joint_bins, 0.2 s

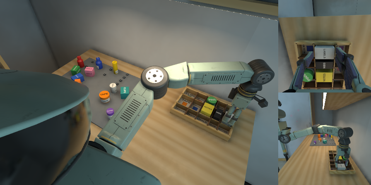R joints 6 106 92 66 74 94 31, 710 -403 74, 0 0 -100, -97 23 0, 66. Torso joints 569. Base. Camera 143 -173 677, 65 25 -71, 35 -94 0

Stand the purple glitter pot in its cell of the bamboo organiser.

118 137 121 138 121 134 119 98 128 128 128 128
